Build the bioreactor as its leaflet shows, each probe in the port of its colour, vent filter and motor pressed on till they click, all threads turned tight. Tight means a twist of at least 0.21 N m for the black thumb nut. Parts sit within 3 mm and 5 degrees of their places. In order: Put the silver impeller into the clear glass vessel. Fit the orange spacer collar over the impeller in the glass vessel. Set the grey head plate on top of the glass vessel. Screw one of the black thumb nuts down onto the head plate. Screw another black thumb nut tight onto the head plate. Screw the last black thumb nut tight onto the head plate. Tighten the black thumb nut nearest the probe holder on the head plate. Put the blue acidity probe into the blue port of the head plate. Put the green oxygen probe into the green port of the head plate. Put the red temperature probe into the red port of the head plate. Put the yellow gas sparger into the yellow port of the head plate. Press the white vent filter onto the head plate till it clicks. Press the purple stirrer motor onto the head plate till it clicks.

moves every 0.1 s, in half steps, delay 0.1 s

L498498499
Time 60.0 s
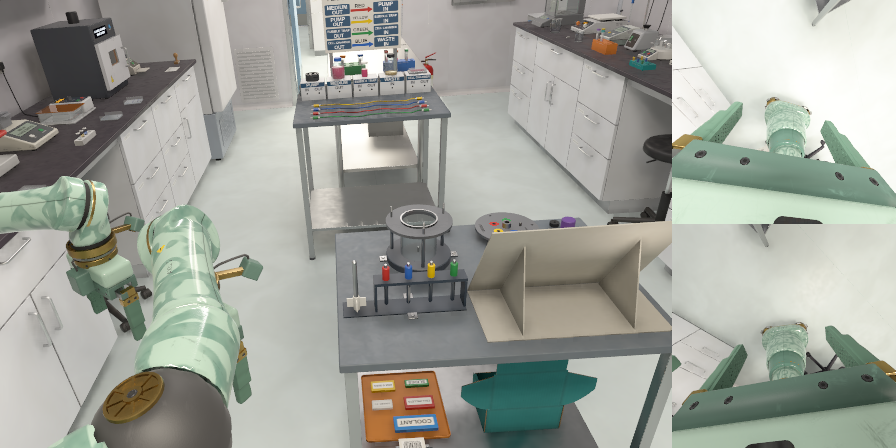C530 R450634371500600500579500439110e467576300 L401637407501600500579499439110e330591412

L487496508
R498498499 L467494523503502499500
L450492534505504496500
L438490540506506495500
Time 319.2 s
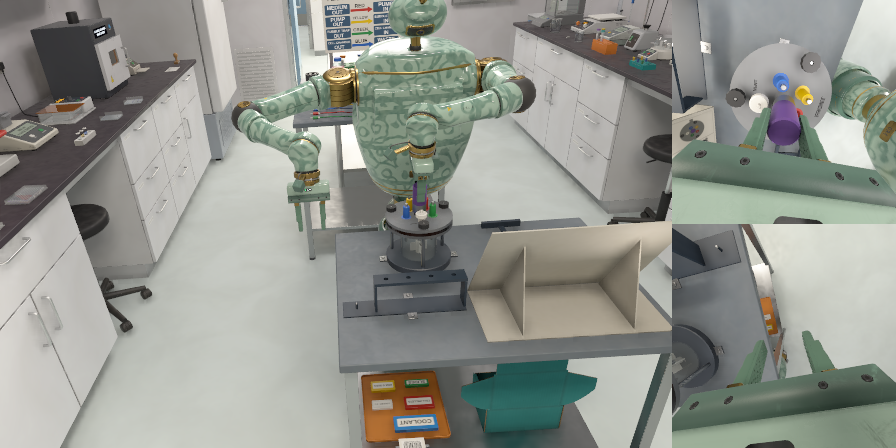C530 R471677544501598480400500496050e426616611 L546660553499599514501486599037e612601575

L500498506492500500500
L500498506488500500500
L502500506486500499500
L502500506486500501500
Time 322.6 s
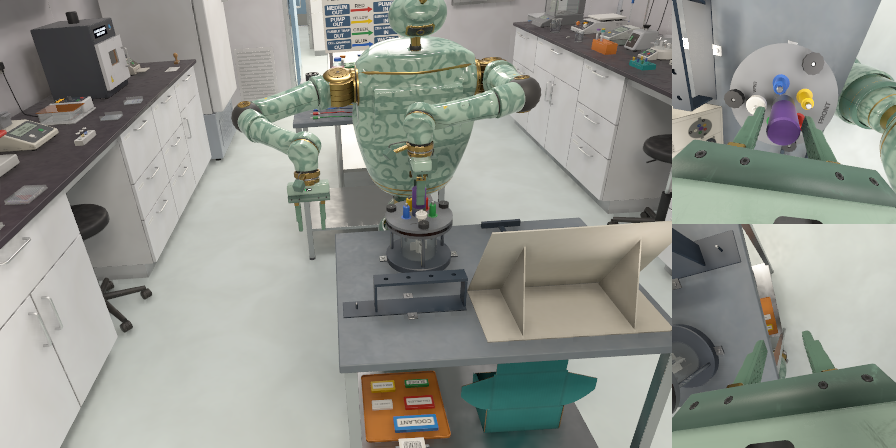C530 R471677544501598480400500496050e426616611 L546662555499600500501500600052e615601575

L508446500500496500518
L526448501500486502500
L550468498500472504500
L574506497500458504500
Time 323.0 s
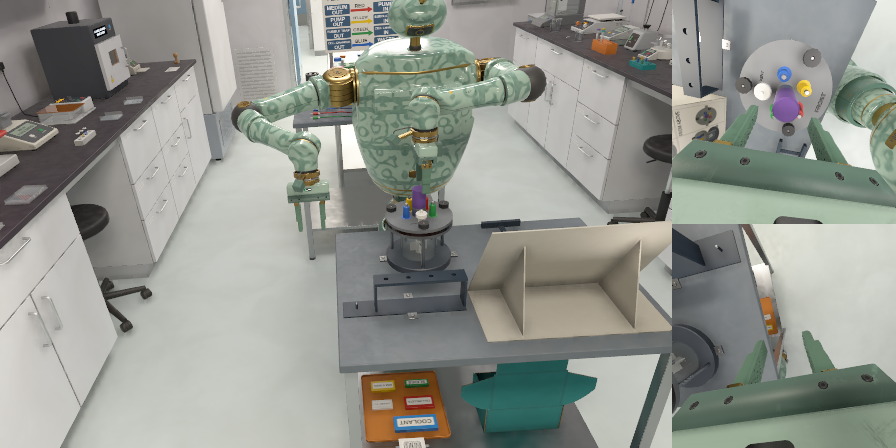C530 R471677544501598480400500496050e426616611 L549652555498600500493500600070e618595576

L590536496498446504500
L594546496498438506500
L594546494498434508500
L592546492496432506500
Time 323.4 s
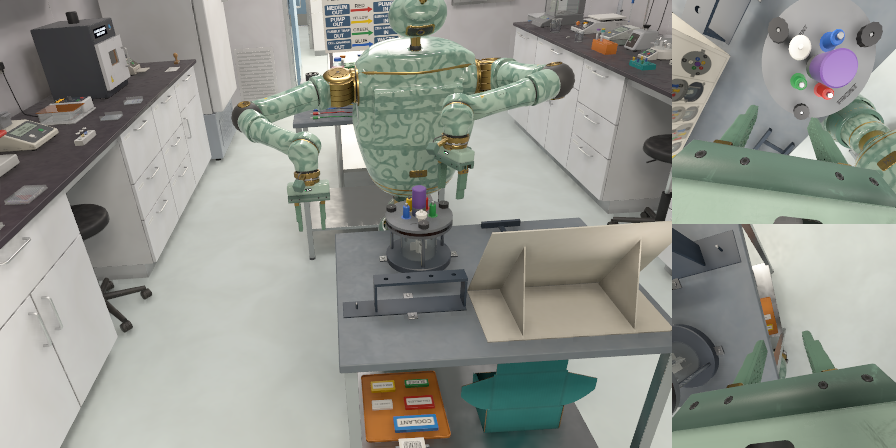C530 R471677544501598480400500496050e426616611 L569660553494600496452500588070e637595579

L592548490494430506500
L593550488494430506500
L595550486494432504500
L595548488492434502500
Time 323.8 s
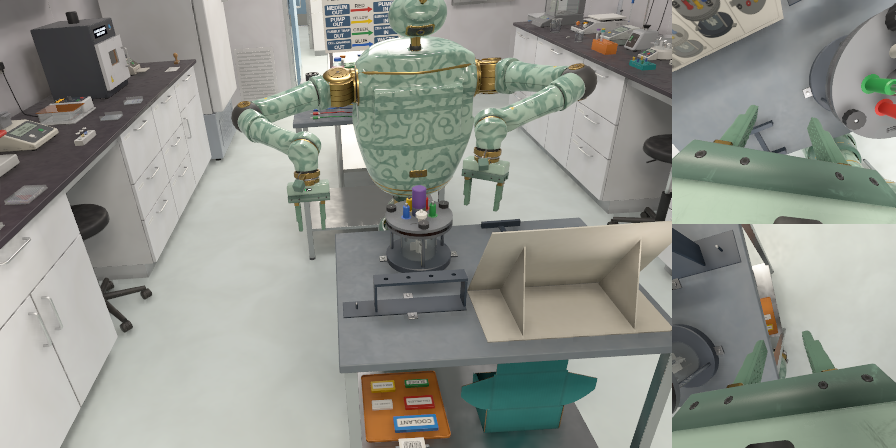C530 R471677544501598480400500496050e426616611 L589671551493599489413500550070e654599586

L592548494492438502500
L588546498492446502500
L580540501494456500500
L560530506496470500500
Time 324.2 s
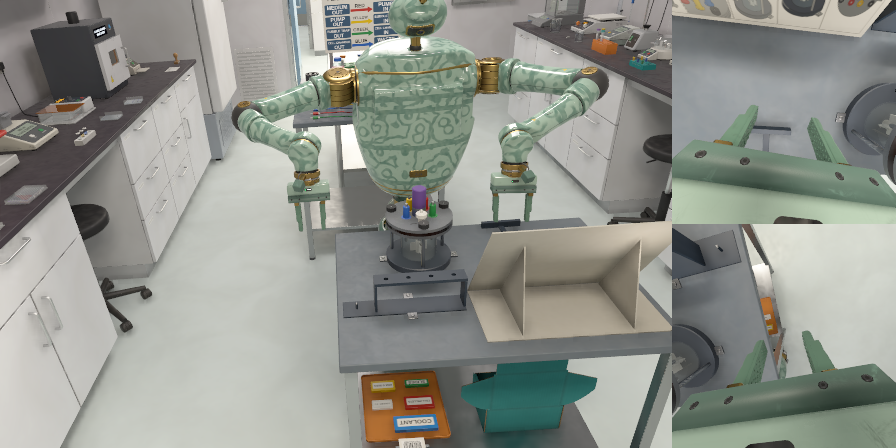C530 R471677544501598480400500496050e426616611 L609682549499598482400500507070e667604594

L538518506498484500500
L516508503
hold
hold
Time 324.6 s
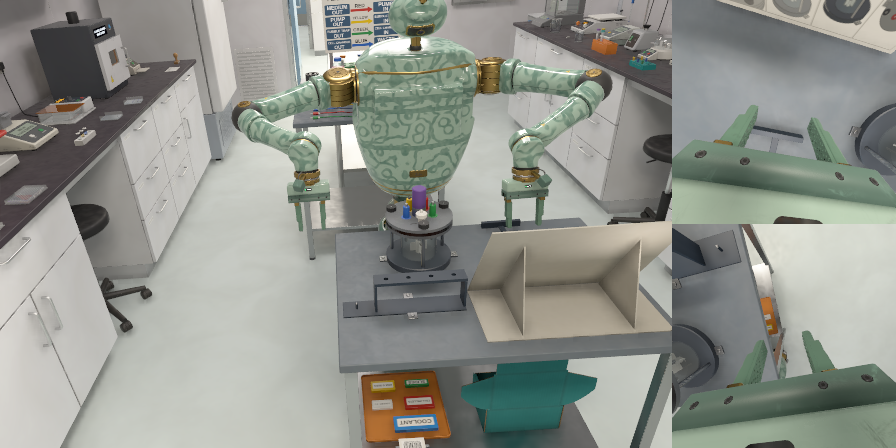C530 R471677544501598480400500496050e426616611 L616685550501598480400500496070e672606599

hold
hold
hold
hold
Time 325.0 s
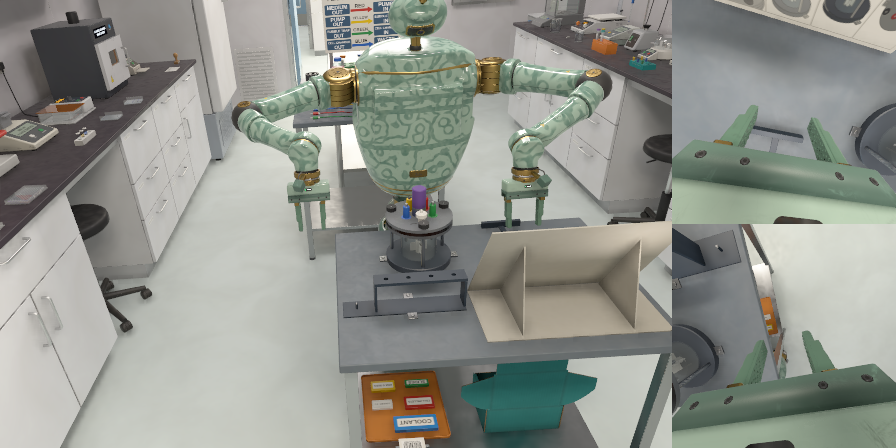C530 R471677544501598480400500496050e426616611 L616685550501598480400500497070e671606599

hold
hold
hold
hold
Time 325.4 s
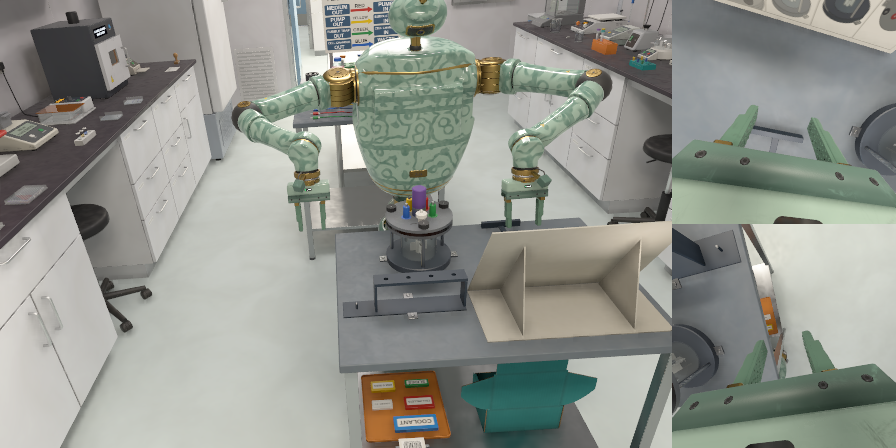C530 R471677544501598480400500496050e426616611 L616685550501598480400500497070e671606599

done
